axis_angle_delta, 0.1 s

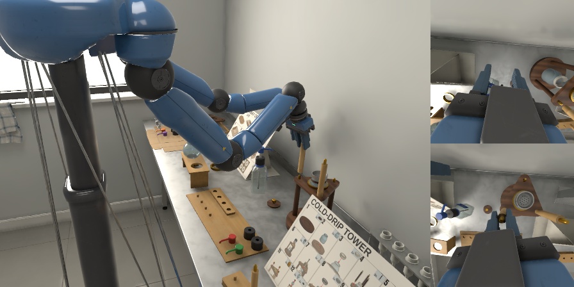R 651 -19 340, 36 10 -93, 27 -96 0, 19. L 762 193 261, 26 -1 -97, -9 -100 -1, 48. Base. Camera -6 -986 824, 28 87 -40, 95 -30 1

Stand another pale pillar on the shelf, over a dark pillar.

right position: -0.1 0.0 -0.3; gripper: 0.0
left position: 0.0 0.0 0.0
base: 0.0 0.0 0.0
